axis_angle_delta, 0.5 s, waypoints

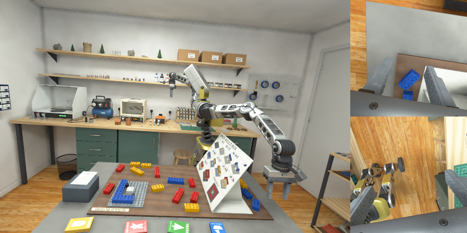R 297 -357 1283, 0 0 -100, 0 -100 0, 110. L -118 750 967, -5 3 -100, 99 -11 -5, 52. Base. Camera 373 1304 1379, -8 -98 -18, -100 7 7

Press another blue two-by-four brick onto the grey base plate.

right position: -0.1 -0.1 0.0; rotation: 0.61 -0.80 0.01 0.1
left position: -1.4 -10.5 -7.4; rotation: 0.13 -0.17 0.98 8.4
base: 0.0 0.0 0.0
